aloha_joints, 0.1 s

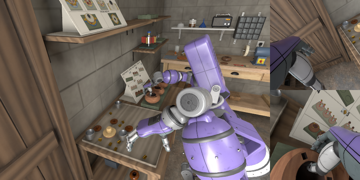R joints 60 82 -25 114 54 -80 56, 482 -438 917, -7 -5 -100, 88 -48 -4, 29, tips 16 23 124, 25 67 125, 8 68 125, -10 43 56. L joints 143 80 -52 114 97 -112 35, 370 350 1202, 0 0 -100, -100 0 0, 96, tips 15 12 123, 21 -106 124, 4 -106 125, -13 -107 122. Torso joints 359. Base. Camera 336 680 1592, 20 -85 -49, -98 -22 -2
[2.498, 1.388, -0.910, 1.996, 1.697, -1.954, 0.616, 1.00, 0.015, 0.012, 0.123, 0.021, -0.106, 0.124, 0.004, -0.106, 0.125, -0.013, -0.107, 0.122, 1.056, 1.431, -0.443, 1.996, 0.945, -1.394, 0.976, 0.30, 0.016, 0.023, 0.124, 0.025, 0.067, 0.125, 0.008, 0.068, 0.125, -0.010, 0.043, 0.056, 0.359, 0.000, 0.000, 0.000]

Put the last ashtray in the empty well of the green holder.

[2.498, 1.389, -0.909, 1.996, 1.698, -1.954, 0.615, 1.00, 0.015, 0.012, 0.123, 0.021, -0.106, 0.124, 0.004, -0.106, 0.125, -0.013, -0.107, 0.122, 1.062, 1.417, -0.441, 1.991, 0.950, -1.403, 0.972, 0.15, 0.021, 0.065, 0.105, 0.021, 0.045, 0.117, 0.005, 0.049, 0.117, -0.010, 0.043, 0.056, 0.359, 0.000, 0.000, 0.000]
